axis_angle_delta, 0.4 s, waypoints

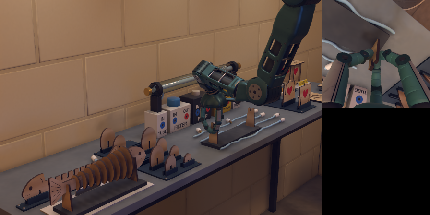R 359 -273 65, 0 3 -100, 46 89 3, 3, tips 0 -15 152, 6 4 151, -6 3 152. Base. Camera 125 1584 711, 22 -93 -29, -97 -23 0

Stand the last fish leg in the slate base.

position: 0.0 0.0 0.0; gripper: 1.3; thumb: 0.0 -0.6 0.0; index: 0.7 0.4 0.0; middle: -0.6 0.4 0.0
base: 0.0 0.0 0.0
